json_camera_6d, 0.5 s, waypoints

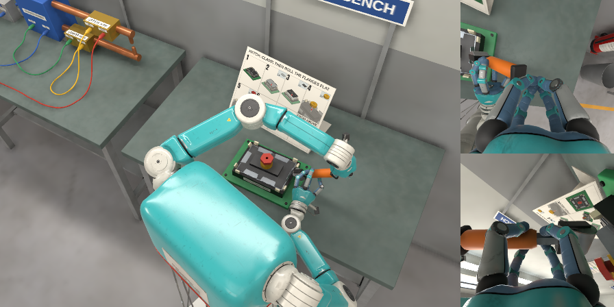R 300 75 1614, 40 -84 36, -91 -33 25, 27, tips 0 -26 122, 15 0 122, 0 14 122, -27 0 121. L 386 57 1469, 33 26 91, 78 -61 -11, 0, tips 0 5 124, 5 0 123, 0 -5 122, -5 0 124. Base. Camera 1522, -4 -57 -82
{"right": {"position": [0.300, 0.075, 1.614], "rotation": [0.096, 0.427, 0.899, -0.911, -0.326, 0.253], "gripper": 0.027, "thumb": [0.000, -0.026, 0.122], "index": [0.015, 0.000, 0.122], "middle": [0.000, 0.014, 0.122], "ring": [-0.027, 0.000, 0.121]}, "left": {"position": [0.386, 0.057, 1.469], "rotation": [-0.528, -0.749, 0.401, 0.784, -0.611, -0.108], "gripper": 0.000, "thumb": [0.000, 0.005, 0.124], "index": [0.005, 0.000, 0.123], "middle": [0.000, -0.005, 0.122], "ring": [-0.005, 0.000, 0.124]}, "base": [0.000, 0.000, 0.000]}

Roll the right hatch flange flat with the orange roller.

{"right": {"position": [0.307, 0.067, 1.636], "rotation": [-0.036, 0.388, 0.921, -0.940, -0.326, 0.101], "gripper": 0.012, "thumb": [0.000, -0.004, 0.111], "index": [-0.016, 0.002, 0.100], "middle": [0.001, -0.016, 0.101], "ring": [0.002, 0.002, 0.106]}, "left": {"position": [0.404, 0.056, 1.511], "rotation": [-0.528, -0.751, 0.396, 0.784, -0.611, -0.113], "gripper": 0.000, "thumb": [0.000, -0.021, 0.104], "index": [-0.027, 0.000, 0.095], "middle": [0.000, 0.025, 0.095], "ring": [0.030, 0.000, 0.093]}, "base": [-0.001, 0.000, 0.000]}
